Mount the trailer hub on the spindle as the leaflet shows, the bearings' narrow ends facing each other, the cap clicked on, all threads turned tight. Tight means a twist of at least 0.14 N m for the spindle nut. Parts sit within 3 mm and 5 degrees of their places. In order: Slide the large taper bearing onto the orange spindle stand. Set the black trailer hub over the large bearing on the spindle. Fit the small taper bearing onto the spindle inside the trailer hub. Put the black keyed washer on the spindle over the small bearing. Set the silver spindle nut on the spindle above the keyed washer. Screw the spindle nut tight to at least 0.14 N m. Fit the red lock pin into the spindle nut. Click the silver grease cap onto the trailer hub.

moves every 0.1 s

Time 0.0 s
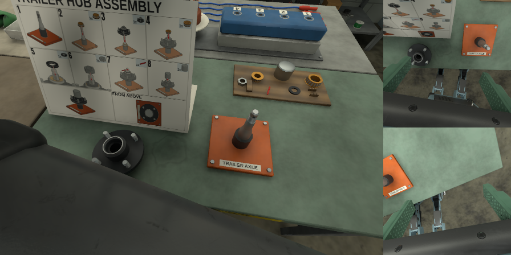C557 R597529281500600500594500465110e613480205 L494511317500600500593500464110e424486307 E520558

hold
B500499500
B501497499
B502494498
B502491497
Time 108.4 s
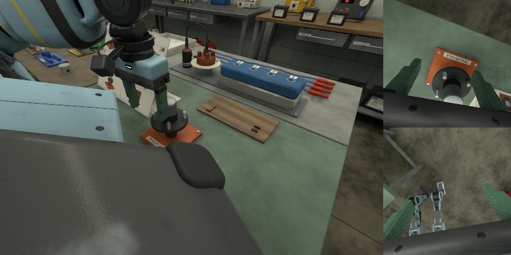C541 R600533191500600500538500408110e556485127 L475560333500600500418500557080e400522334 E567542

hold
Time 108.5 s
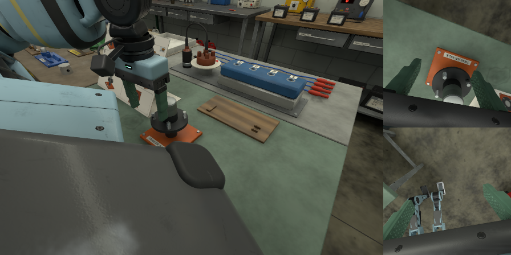C541 R600533191500600500538500408110e556485127 L475560333500600500418500557080e400522334 E567542

hold
hold
hold
hold
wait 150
done
